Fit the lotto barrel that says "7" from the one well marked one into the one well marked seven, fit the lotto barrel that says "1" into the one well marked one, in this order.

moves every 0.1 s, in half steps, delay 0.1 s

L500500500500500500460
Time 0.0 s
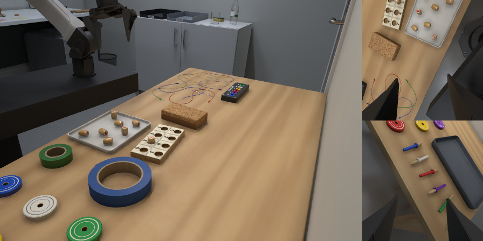C528 R375571291577563505539459418075 L458543434524594474403524497075

L513496498504504499460
L529490495513510496465
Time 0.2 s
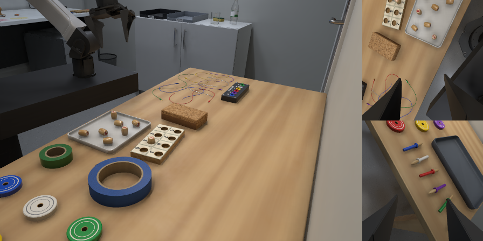C528 R375571291577563505539459418075 L458543434524594474403524497042

L549486489521516496500
L568480483528524493500
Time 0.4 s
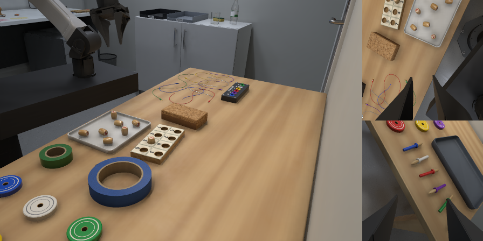C528 R375571291577563505539459418075 L459543434520595477402521501030

L586478474535526488500
L598484466538530485500
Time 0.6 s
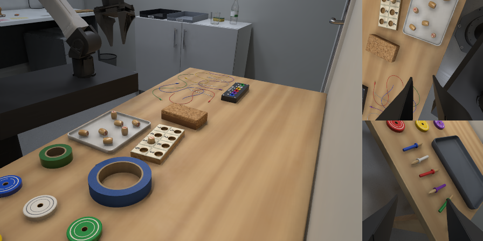C528 R375571291577563505539459418075 L463542432518597482402520508030

L602492454540532481500
L606502445542534482500
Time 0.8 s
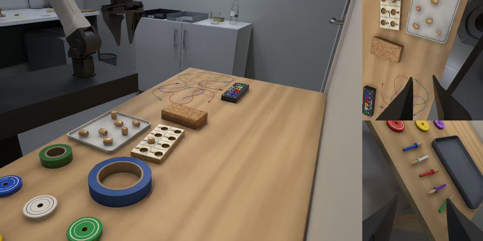C528 R375571291577563505539459418075 L469542428518598489404520518030

L604510434543534480500
L602516426541534477500
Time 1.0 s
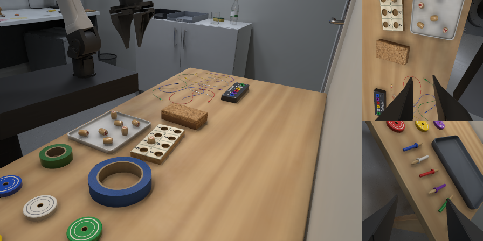C528 R375571291577563505539459418075 L475543424518598497406519528030

L596524414539536475500
L589532407540536473500
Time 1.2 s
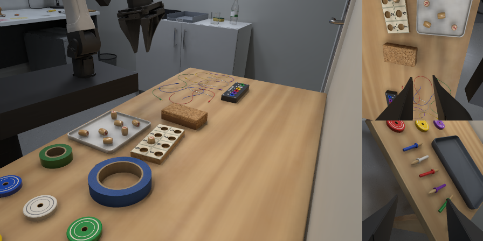C528 R375571291577563505539459418075 L480545418522598504409518538030

L578540399538536473500
L572548390538536473500
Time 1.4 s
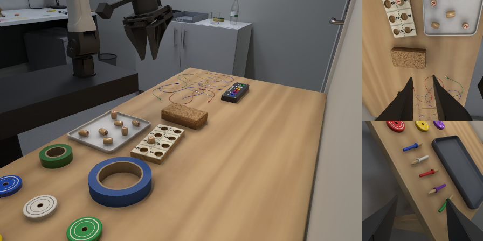C528 R375571291577563505539459418075 L485548410526596511414518547030

L563556386536536470500
L553562382534536470500
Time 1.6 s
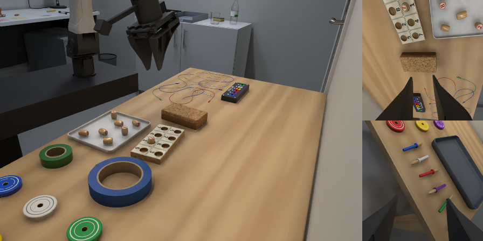C528 R375571291577563505539459418075 L488552402531593517419517556030

L542564386532534471500
L532562394528532473500
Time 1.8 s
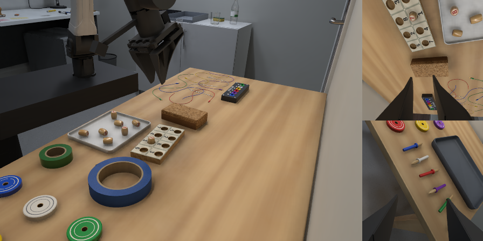C528 R375571291577563505539459418075 L490558394538590521425516565030

L526556405525528474500
L520552418521526475500
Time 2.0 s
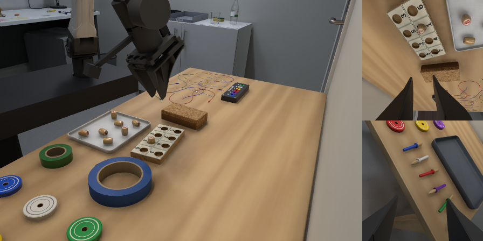C528 R375571291577563505539459418075 L491563387543587524431515571030

L515548432518522479500
L512546445516518483500
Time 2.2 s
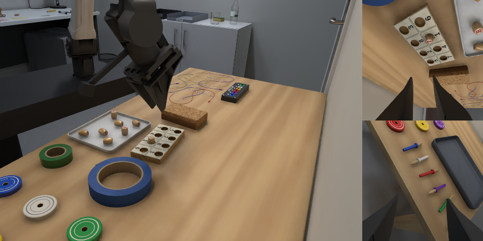C528 R375571291577563505539459418075 L491566382548584525435514575030

L512540459513514486500
L513534474510510490500
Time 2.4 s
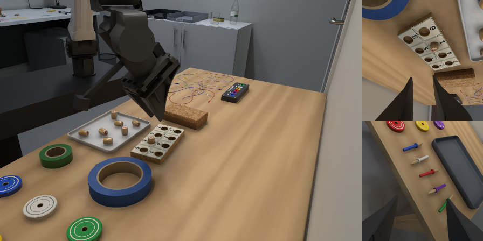C528 R375571291577563505539459418075 L490570379551582527438513578030

L511524484507506493500
hold
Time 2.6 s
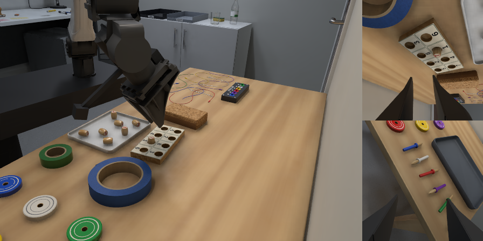C528 R375571291577563505539459418075 L491572379552581528439512578030

L511510486
hold
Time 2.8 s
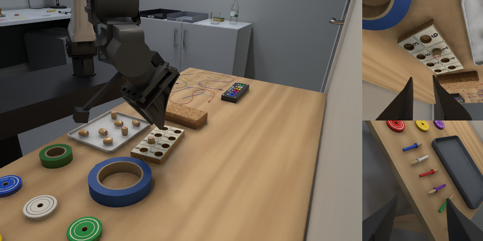C528 R375571291577563505539459418075 L491572379552581528439512578030

hold
L499518496506502503500
L484536511508496510500
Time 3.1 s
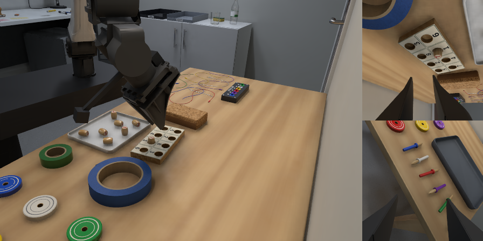C528 R375571291577563505539459418075 L491572378552581528439512578030

L474550521513494517500
L466558528515492519500
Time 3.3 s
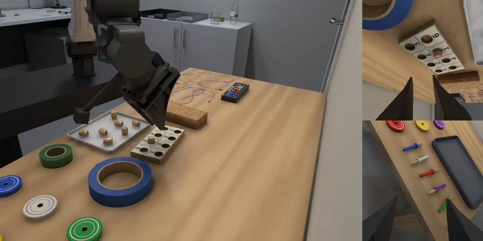C528 R375571291577563505539459418075 L491573379552581529439511579030

L466560528517490519500
L470556527515492517500
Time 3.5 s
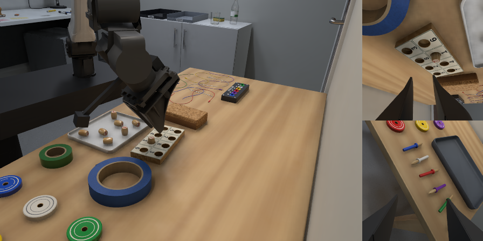C528 R375571291577563505539459418075 L490576380549581531438507578030

L475550524513494515500
L480542521512496510500
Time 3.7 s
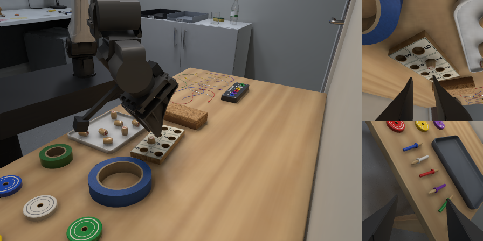C528 R375571291577563505539459418075 L488579381546582535437503577030

L482536517510496510500
L482534517511496508500
